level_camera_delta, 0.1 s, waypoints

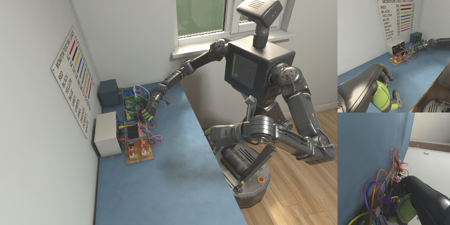R -240 841 953, -83 54 -16, 20 1 -98, 17, tips 17 24 107, 17 69 107, 7 43 74, -10 40 66, -21 39 60. L 146 610 553, 6 87 49, 99 0 -14, 15, tips 17 -26 106, 17 -68 108, 7 -44 74, -10 -40 66, -22 -39 60. Base. Camera 898, -6 65 76, 100 9 0

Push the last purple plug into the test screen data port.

R513485501499500499510t498492500i499508500m500500500r500500500l501500500 L500500500500500500501t500501500i500500500m500500500r500500500l500500500 B500500501
